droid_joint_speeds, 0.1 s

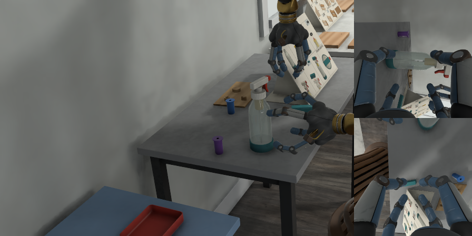R joints -12 -10 -12 107 -4 -100 95, 419 -84 201, -2 -4 -100, 32 -95 4, 52, tips 0 -36 179, 35 0 179, 0 36 179, -35 0 179. L joints 0 -10 16 58 105 -63 93, 504 150 114, 71 -68 -17, 58 42 70, 129, tips 0 74 179, 74 0 179, 0 -75 178, -74 0 179. Torso joints 740. Base. Camera 832 1551 809, 1 -91 -41, -99 5 -13

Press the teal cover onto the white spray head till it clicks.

[-0.01, -0.34, 0.22, -0.06, -0.05, 0.41, -0.71, 0.74, 0.000, 0.000, 0.000, 0.000, 0.000, 0.000, 0.000, 0.000, 0.000, 0.000, 0.000, 0.000, 0.00, 0.00, 0.00, 0.00, 0.00, 0.00, 0.00, 0.34, 0.000, 0.000, 0.000, 0.000, 0.000, 0.000, 0.000, 0.000, 0.000, 0.000, 0.000, 0.000, 0.000, 0.000, 0.000, 0.00]
